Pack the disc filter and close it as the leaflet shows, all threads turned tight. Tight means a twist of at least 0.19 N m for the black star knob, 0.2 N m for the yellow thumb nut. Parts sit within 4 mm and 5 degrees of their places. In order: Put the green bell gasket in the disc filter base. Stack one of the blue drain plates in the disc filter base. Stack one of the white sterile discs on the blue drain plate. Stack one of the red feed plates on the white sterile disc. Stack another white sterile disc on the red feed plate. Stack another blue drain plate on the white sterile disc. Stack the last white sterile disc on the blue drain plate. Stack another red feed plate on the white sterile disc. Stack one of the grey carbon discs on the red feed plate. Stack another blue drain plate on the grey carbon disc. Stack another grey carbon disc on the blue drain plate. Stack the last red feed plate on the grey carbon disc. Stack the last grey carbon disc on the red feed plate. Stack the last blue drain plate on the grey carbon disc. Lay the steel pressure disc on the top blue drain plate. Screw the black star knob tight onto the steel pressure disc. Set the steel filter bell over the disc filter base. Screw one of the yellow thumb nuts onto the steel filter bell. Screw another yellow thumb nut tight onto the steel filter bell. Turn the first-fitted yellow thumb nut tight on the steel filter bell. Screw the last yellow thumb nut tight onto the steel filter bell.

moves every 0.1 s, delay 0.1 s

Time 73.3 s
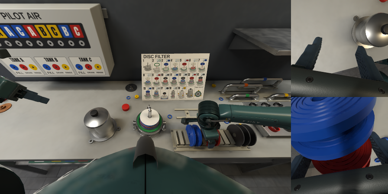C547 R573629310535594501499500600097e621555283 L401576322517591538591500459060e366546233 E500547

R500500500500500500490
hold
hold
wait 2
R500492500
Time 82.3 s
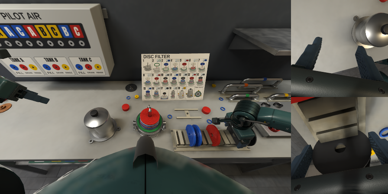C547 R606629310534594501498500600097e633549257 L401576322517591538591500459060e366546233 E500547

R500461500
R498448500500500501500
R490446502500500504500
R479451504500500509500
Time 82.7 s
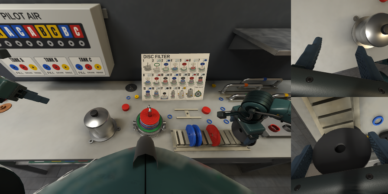C547 R606614310534594501498500600097e634544254 L401576322517591538591500459060e366546233 E500547

R462466507500500516500
R447478511500500523500
R438485513499500527500
R435487514499500529500
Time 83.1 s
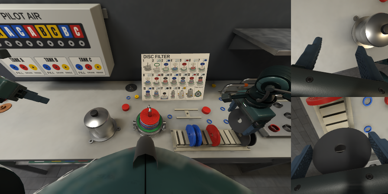C547 R591598313513599501498499600097e634543256 L401576322517591538591500459060e366546233 E500547

R434488514500500529500e496503518
R433490514501500529500
R434492513501500529500
R435495513500500529500
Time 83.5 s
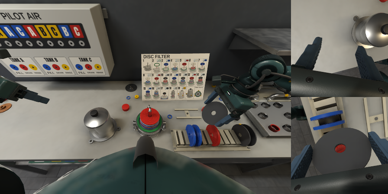C547 R563593318472596500498500600097e631545265 L401576322517591538591500459060e366546233 E500547

R435498514500500529500
R435500514500500529500
R436503513500500529500e485525521
R437506513500501529500e482528521
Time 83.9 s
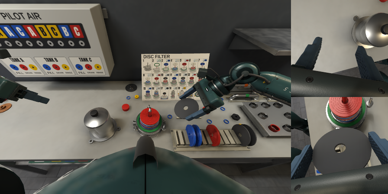C547 R536591323436576498498500600097e627552273 L401576322517591538591500459060e366546233 E500547

R439509513501501527500
R443510512501501525500
R456509509500500520500
R472507506500500513500
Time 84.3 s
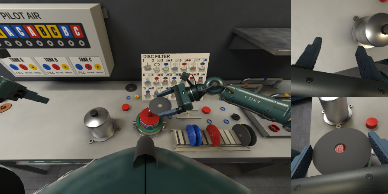C547 R510593328411545498498500600097e618566282 L401575322517591538591500459060e366546233 E500547

R487505503500501506500
hold
hold
hold
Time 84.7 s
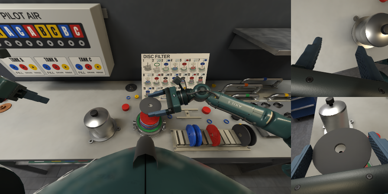C547 R502595330406534499499500600097e613573283 L401575322517591538591500459060e366546233 E500547

hold
hold
R500503500
R499507499
R499516499
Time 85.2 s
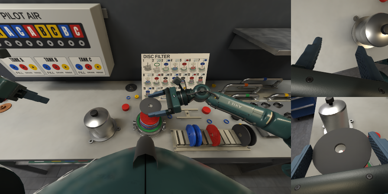C547 R502596330406535499499500600097e613573283 L401575322517591538591500459060e366546233 E500547

R500524500
R500531500
R500534500
R500529500
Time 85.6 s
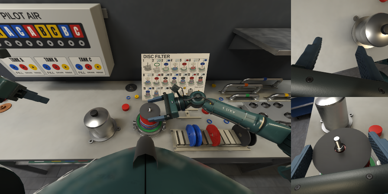C547 R502606329406534499499500600097e611577282 L401575322517591538591500459060e366546233 E500547

R500518500501500500511
R500509500
R500503500500500500500
hold
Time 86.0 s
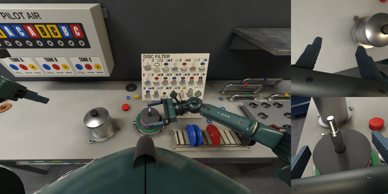C547 R502613329406534499499499600108e609582280 L401575322517591538591500459060e366546233 E500547

hold
hold
R508491500
R517483499500500498500
R527480497500500493500
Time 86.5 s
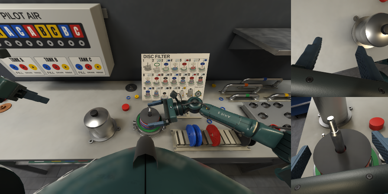C547 R503612329406534499499500600108e610581280 L401575322517591538591500459060e366546233 E500547

R531482494500500487500
R532488490500500479500
R529497487500499473500
R528501486500500470500
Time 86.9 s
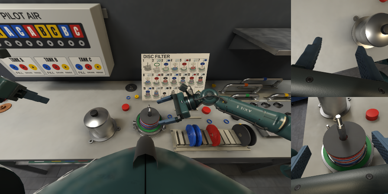C547 R515605327414551499499500600108e619568278 L401575322517591538591500459060e366546233 E500547

R528502486499501469500
R529502486499501468500
R529502486500500468500
R529502486500500468500e492484518
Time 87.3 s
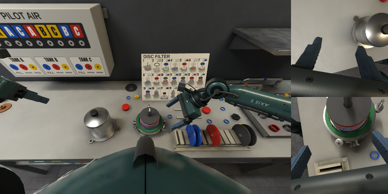C547 R528606321445584499499500600108e622557281 L401575322517591538591500459060e366546233 E500547

R529502486500500469500e489485520
R529502486499500468500
R529502485499500469500
R528502485499500469500
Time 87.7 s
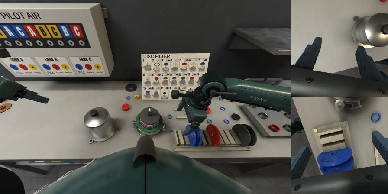C547 R539606316483598501498499600108e618551289 L401575322517591538591500459060e366546233 E500547

R526501486500500471500
R519501490500500478500e484492518
R513500493500500486500e490488512
R507500496499500493500e493491507
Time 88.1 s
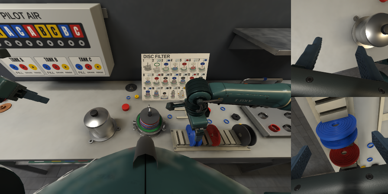C547 R552607310528596502498499600108e610548297 L401575322517591538591500459060e366546233 E500547

hold
hold
hold
hold
R500507500e499498501
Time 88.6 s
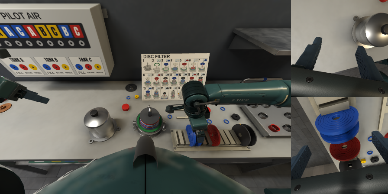C547 R553607309534594501498500600108e609546299 L401576322517591538591500459060e366546233 E500547

R500516500e496497503
R499527500e495506503
R499536500e495514502
R500538500
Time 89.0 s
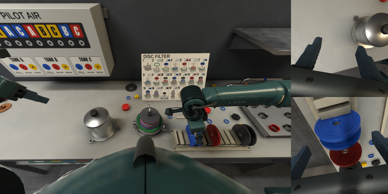C547 R553613309534594501498500600108e608546300 L401575322517591538591500459060e366546233 E500547

R500532500
R499522500
R500513500500500500460
R500505500500500500460
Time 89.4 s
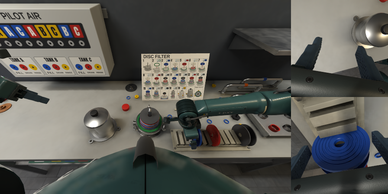C547 R553627309534594500498500600108e606553300 L401576322517591538591500459060e366546233 E500547

R500502500500500500460
R500500500500500500460
R500500500500500500490
R500500500500500500490
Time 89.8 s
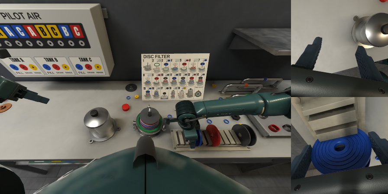C547 R553629309534594500498500600097e605554300 L401576322517591538591500459060e366546233 E500547

R500500500500500500490
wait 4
R500492500
R500482500
R500465500
R499452500500500501500
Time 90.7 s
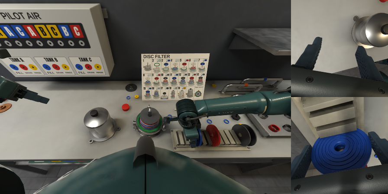C547 R553625309534594501498500600097e606552300 L401576322517591538591500459060e366546233 E500547

R496448501500500503500
R492451503500500506500
R484462506500500513500
R477474510500500521500
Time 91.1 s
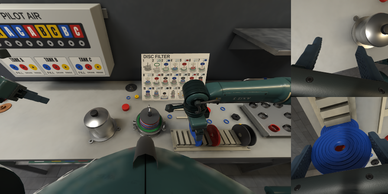C547 R551604310530596501498500600097e609543299 L401576322517591538591500459060e366546233 E500547

R471483513500500526500
R468486514500500528500
R467488514500500529500e513506485
R468490514500500530500e513507484
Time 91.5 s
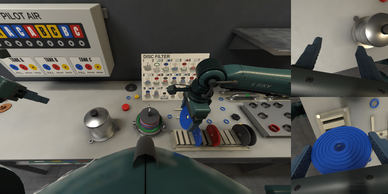C547 R540595314495600500498500600097e615542293 L401576322517591538591500459060e366546233 E500547

R468492514500500530500
R468495514500500529500
R468497514500500529500
R468500513500500529500
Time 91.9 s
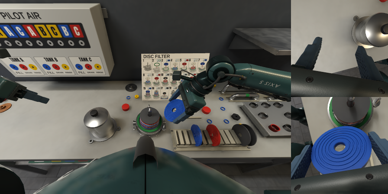C547 R526591320454589499498500600097e619546288 L401575322517591538591500459060e366546233 E500547

R469503513501500529500
R468506513501499530500
R469508513500499529500
R473509512500500525500
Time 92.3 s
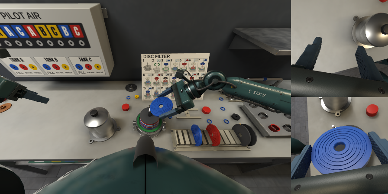C547 R512592325421561499498500600097e619557285 L401575322517591538591500459060e366546233 E500547

R480508509500501519500
R487505505500500512500
R494502502500500506500
hold
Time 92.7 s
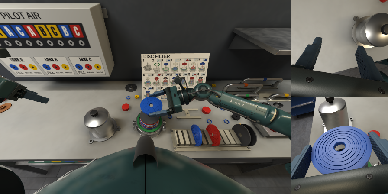C547 R503595330407536499498500600097e614570284 L401575322517591538591500459060e366546233 E500547

hold
hold
hold
R500503499
R499507499
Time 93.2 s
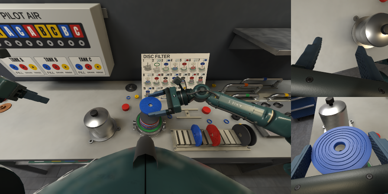C547 R503595330406534499498500600097e614571284 L401575322517591538591500459060e366546233 E500547

R499515499
R499522500
R500529500
R500532499
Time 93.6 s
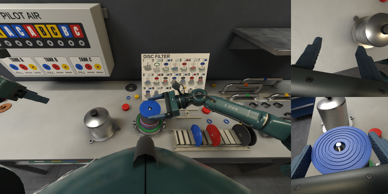C547 R502602329406534499498500600097e612574283 L401575322517591538591500459060e366546233 E500547

R500527499
R500517500500500499511
R500508500
R500503500500500500500
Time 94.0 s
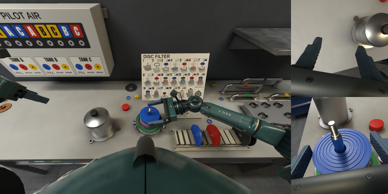C547 R502612329406534499498500600107e610579281 L401575322517591538591500459060e366546233 E500547

hold
hold
hold
R508492500
R518485499500500499500
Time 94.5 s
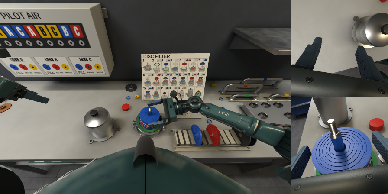C547 R502612329406534499499500600108e610580281 L401575322517591538591500459060e366546233 E500547

R531481498500500495500e522474492
R542481496500500489500
R553487493500500482500
R558496489500500477500
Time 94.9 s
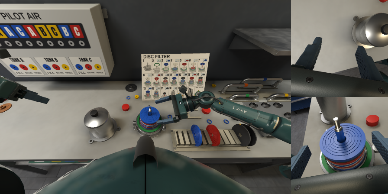C547 R514605329409542499499500600108e618570278 L401576322517591538591500459060e366546233 E500547

R560501488500500474500
R561503488500500472500
R563503488499500471500
R563503487499500472500
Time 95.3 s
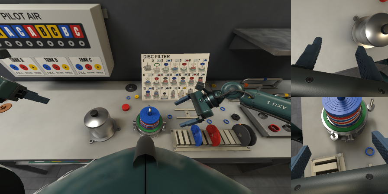C547 R540605324430571500499499600108e628555269 L401576322517591538591500459060e366546233 E500547

R563503487500500472500
R562503488500500472500
R563503488499500471500
R563502488499500471500
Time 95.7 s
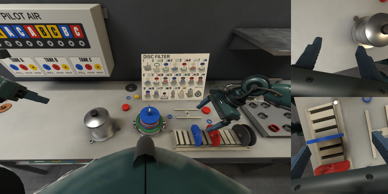C547 R563606320459591500499499600108e633547260 L401576322517591538591500459060e366546233 E500547

R564502488500500471500
R564502487500500472500
R562503488499500473500
R557502489499500474500
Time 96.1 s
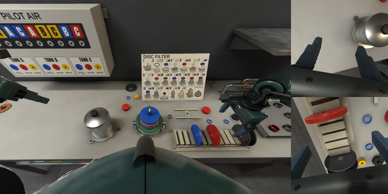C547 R590607315499600501499499600108e635543253 L401576322517591538591500459060e366546233 E500547

R542501492499499480500
R526501495500499488500
R513501497500500494500
hold
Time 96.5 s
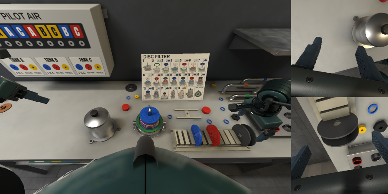C547 R612608311532595501498500600108e635541249 L401576322517591538591500459060e366546233 E500547

hold
hold
hold
R500507500
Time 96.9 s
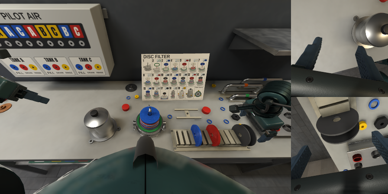C547 R613608311534594501499500600108e635541249 L401576322517591538591500459060e366546233 E500547

R500516500
R500528501
R501536501
R500537500
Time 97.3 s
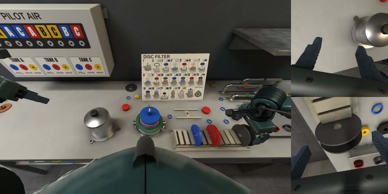C547 R613616311534594500499500600108e635543250 L401576322517591538591500459060e366546233 E500547

R500532499
R500522500
R500513500500500500460
R500506501500500500460
